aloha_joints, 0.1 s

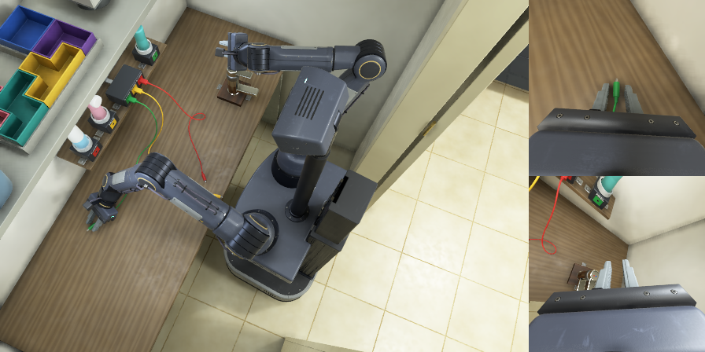R joints -27 -16 -5 119 114 -53 2, 426 -287 399, 75 -29 -60, 32 -63 70, 20. L joints -11 67 -32 76 118 -39 120, 613 394 16, 23 69 -69, 95 -31 0, 28. Torso joints 496. Base. Camera -83 429 1526, 15 -32 -94, -88 -48 3
[-0.188, 1.174, -0.567, 1.331, 2.067, -0.677, 2.102, 0.25, -0.467, -0.284, -0.092, 2.071, 1.990, -0.924, 0.034, 0.18, 0.496, 0.000, 0.000, 0.000]

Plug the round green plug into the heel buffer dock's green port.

[-0.188, 1.173, -0.567, 1.332, 2.067, -0.677, 2.101, 0.00, -0.467, -0.284, -0.092, 2.071, 1.990, -0.924, 0.034, 0.18, 0.496, 0.000, 0.000, 0.000]
